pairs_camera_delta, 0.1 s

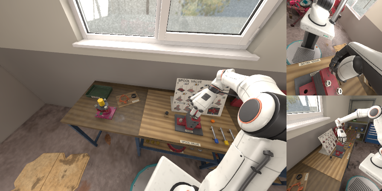R 370 139 667, 1 69 72, -85 39 -36, 0, tips 22 64 172, 33 77 176, 8 80 177, -15 61 80, -31 59 73. Base. Camera 808, 0 -69 -73

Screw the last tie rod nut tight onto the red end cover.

position x=+2 y=+5 z=+3 rotation rx=+0.3 ry=+0.6 rz=+0.9 grip=+10 thumb thumb_x=+0 thumb_y=-15 thumb_z=+4 index index_x=+1 index_y=+8 index_z=+2 middle middle_x=+1 middle_y=+5 middle_z=+1 ring ring_x=+0 ring_y=-2 ring_z=+7 little little_x=+1 little_y=-1 little_z=+7 | base forward=+0 left=+0 turn_left=+0.0
